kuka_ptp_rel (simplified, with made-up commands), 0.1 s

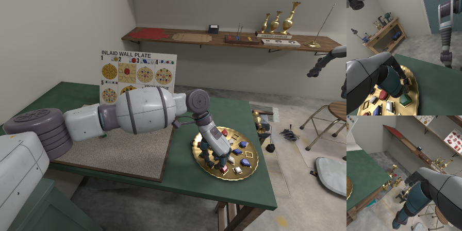R joints 55 91 -21 102 -95 64 -167, 643 -613 1140, 0 0 -100, 100 0 0, 119, tips 21 -13 152, 30 130 154, 6 130 155. L joints 96 14 -87 93 108 -71 -67, 525 -195 887, -4 -2 -100, 75 66 -5, 10, tips 21 -36 153, 23 -79 155, 9 -54 85. Torso joints 467. Base. Camera 206 -9 1434, 74 -8 -67, -11 -99 0

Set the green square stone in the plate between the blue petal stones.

L: PTP_REL {A1 0.14, A2 0.02, A3 0.16, A4 0.15, A5 0.08, A6 -0.14, A7 0.19}
L: GRIP(10.5)
L: SET_middle({middle_x -1.0, middle_y -0.9, middle_z 1.2})
